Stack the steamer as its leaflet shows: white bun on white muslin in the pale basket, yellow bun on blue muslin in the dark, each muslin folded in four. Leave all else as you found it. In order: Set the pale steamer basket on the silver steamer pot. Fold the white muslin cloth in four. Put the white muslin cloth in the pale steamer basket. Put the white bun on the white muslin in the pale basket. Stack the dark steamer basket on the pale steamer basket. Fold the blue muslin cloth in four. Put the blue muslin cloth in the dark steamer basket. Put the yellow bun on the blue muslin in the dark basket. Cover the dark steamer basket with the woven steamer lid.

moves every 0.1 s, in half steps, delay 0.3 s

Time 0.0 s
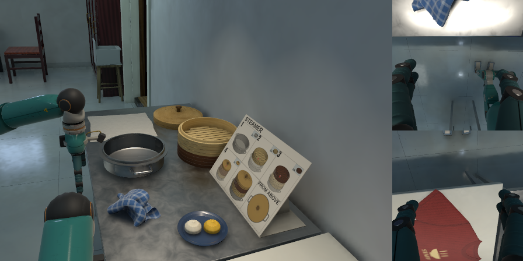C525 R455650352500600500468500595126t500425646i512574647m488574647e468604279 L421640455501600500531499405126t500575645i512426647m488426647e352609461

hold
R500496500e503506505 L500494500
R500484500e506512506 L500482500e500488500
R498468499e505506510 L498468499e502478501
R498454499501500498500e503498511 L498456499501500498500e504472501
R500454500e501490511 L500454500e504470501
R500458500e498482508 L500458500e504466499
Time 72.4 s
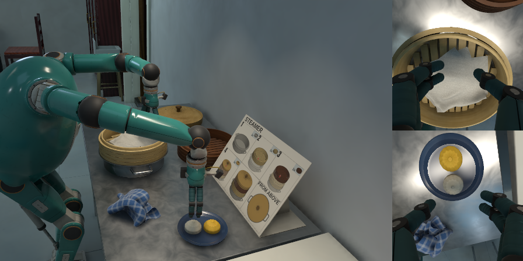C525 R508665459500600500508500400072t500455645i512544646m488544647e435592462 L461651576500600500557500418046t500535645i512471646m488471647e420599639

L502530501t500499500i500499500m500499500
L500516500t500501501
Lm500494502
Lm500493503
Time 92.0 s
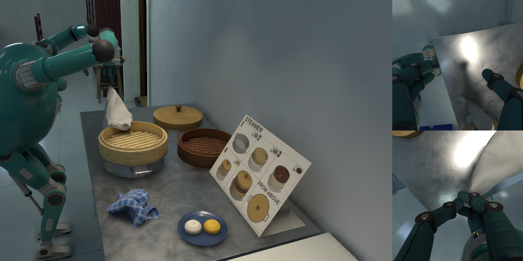C525 R399630656502600510484510402000t500501643i512508648m488506642e412573576 L363632712502600493599499516079t500549645i512452646m488453647e316589769

R508576568513508500500 L473506559496486499500
R511578566513508498500 L476508557496486499500
R511578566513510498500 L476508555494484498500
R509578566511510497500e500544548 L477508554494484498500
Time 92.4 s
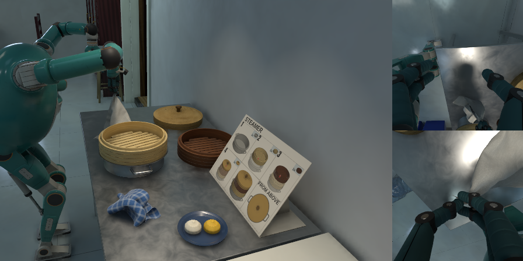C525 R400647672503599516478517404000t500501643i512508648m488506642e415582588 L356633727503599490596500526079t500549645i512452646m488453647e293585771

R508576568511510497500e494542551 L478508550496486499500
R509574570513510498500 L480506544496488499500
R511570573513510500500 L485504533499490497500
R512566575513510500500 L489506522498494499500
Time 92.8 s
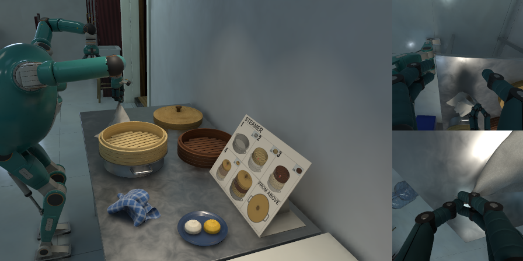C525 R402664687506597524472525407000t500501643i512508648m488506642e416593599 L351635739505599486593500537079t500549645i512452646m488453647e277578766

R513554573511510499500 L494502513
R511546566509508499500 L498500506500498500500
R508534549508506501500 L500500500
R506522533506506500500
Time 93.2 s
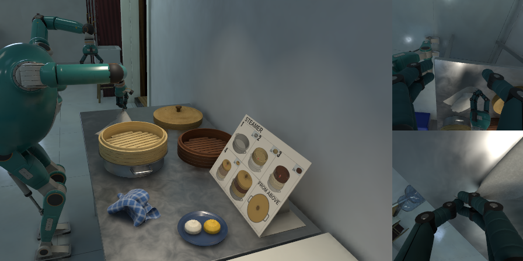C525 R404679703508594532465533412000t500501643i512508648m488506642e413605611 L348636745507599484590500543079t500549645i512452646m488453647e270574763

R503510516
R501502504
hold
hold
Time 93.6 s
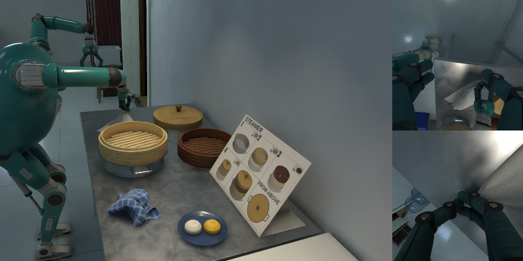C525 R406686713509593536461537416000t500501643i512508648m488506642e409612620 L348636745507599485590500544079t500549645i512452646m488453647e270574762

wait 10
Rt500520486i500473486m500494497
Rt500506494i500487492m500502500
Rt500484501i500508498m500516504
Rt500471502i500518498m500522505
Rt500470503i500523499m500520504
Rt500479501i500517500
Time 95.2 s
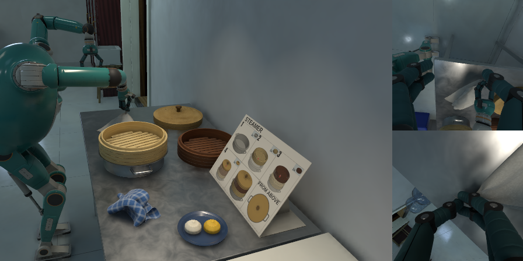C525 R406686713509593536461537416000t500501643i512508648m488506642e409612620 L348636745507599485590500544079t500549645i512452646m488453647e270574762

Rt500492500i500508500
Ri500502500
hold
hold
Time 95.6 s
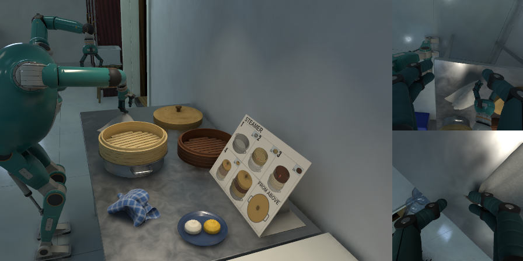C525 R406686713509593536461537416039t500472645i512528646m488527646e409612620 L348636745507599485590500544079t500549645i512452646m488453647e270574762

R500480500 L500482500t500494500i500506500m500505499e499506502
R501460498499502502500 L504464499500502500500t500488500i500513500m500511499
R501448490499510504500 L521462494503508499500m500512500
R500450475497520510500 L542474488503516499500t500490500i500512500m500512500
R501466458495534515500 L569508480504528499500t500498500i500502500m500502500
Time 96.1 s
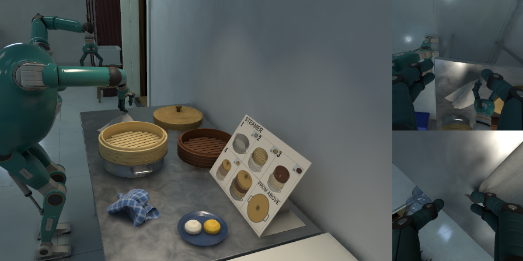C525 R406683713509593536460537416043t500469645i512529646m488529646e409611620 L348633745507599485590500544074t500546645i512455646m488455646e270575763

R500488446492544518500 L591542476507536498500t500489498i500508499m500508499
R502498440490548518500 L601558473508538496500t500495500i500504500m500504500
R500498439490550518500e513486466 L599558472508540496500
R498498439490550518500e513484466 L597556472509540499500t500494500i500505500m500505500
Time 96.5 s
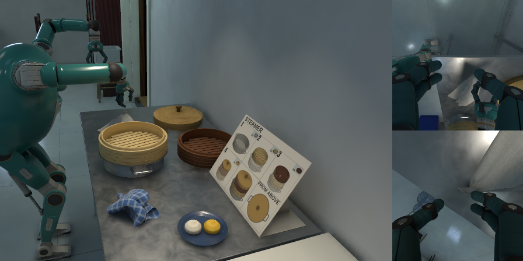C525 R406674706508594532442531425043t500469645i512529646m488529646e411605616 L360632742506599486596498528053t500536645i512466646m488466646e281580768

R500498439491550516500 L599558472509538499500t500483496i500513497m500513497e617552489
R500498439489550513500 L599558471507538498500t500496500i500503500m500503500e610546478
R500496441489550513500 L599556472507540498500t500506501i500496501m500496501e602542469
R500498439489552513500 L598558474507540498500
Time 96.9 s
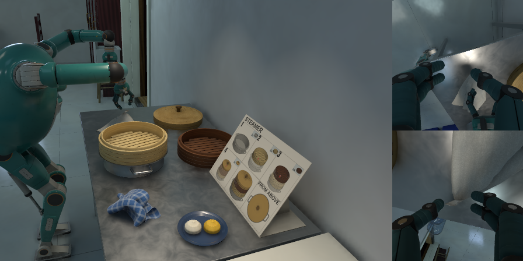C525 R406674692506597522414516451043t500469645i512529646m488529647e414603608 L382644736503599490600496498038t500528645i512472646m488472646e308595772

R500498439488552511500 L598558474507540498500t500506501
R500498441489550509500 L599558472507540498500
R499498443489550509500 L596556474507538498500
R500498448487546507500 L585548477506534500500
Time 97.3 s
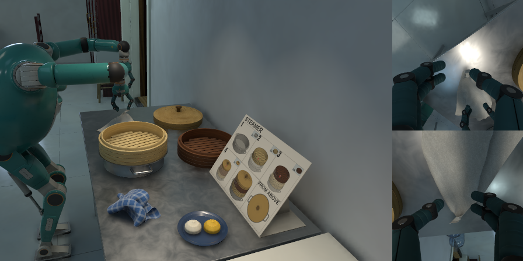C525 R406673679503599513401505487043t500469645i512529646m488529646e417601600 L404657730501600494595497468040t500529645i512472646m488472647e332605765

R501498456490538505500 L571542482504530499500
R499498468493528502500 L554530490505522497500
R498500479496518501500 L535520494503514499500
R499500489497508501500 L520510498
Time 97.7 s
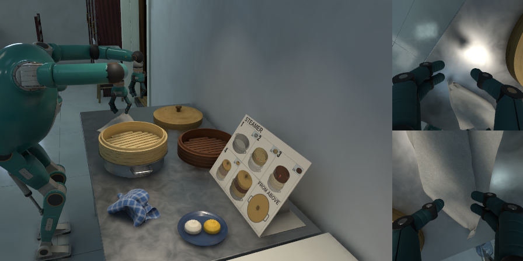C525 R406673666501600503403500523043t500469645i512529646m488529646e418599593 L423669724499600498582500443042t500530645i512471647m488471647e351612752

L506502500501502498500
hold
hold
hold
